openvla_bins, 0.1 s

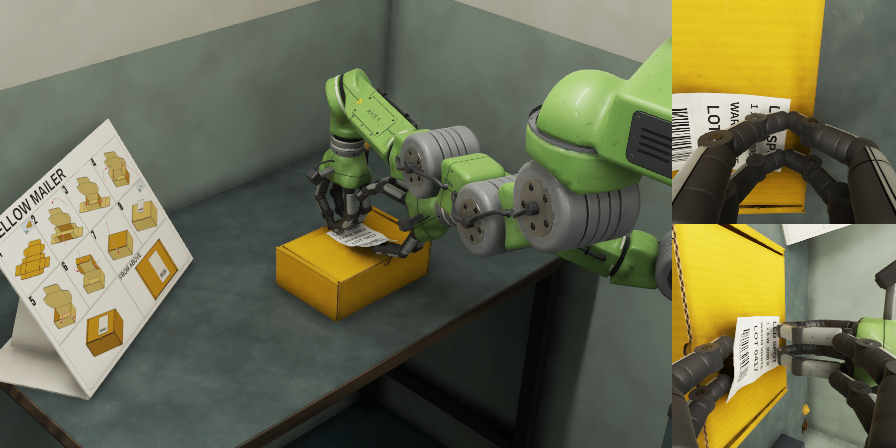R 72 -8 1885, -72 11 68, -30 -94 -16, 80, tips 18 -48 147, 18 48 146, -18 48 147, -18 -56 145. L 11 -3 1963, -6 84 53, -69 -42 59, 0, tips 18 7 145, 18 -2 144, -18 -4 144, -18 5 145. Base. Camera 1876, 3 -86 -50

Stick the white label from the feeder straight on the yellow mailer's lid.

128 128 128 128 128 128 163 128 128 128 128 128 128 128 128 128 128 132 129 128 128 128 128 128 128 0 128 128 128 128 128 128 128 128 128 128 128 128 128 128 128
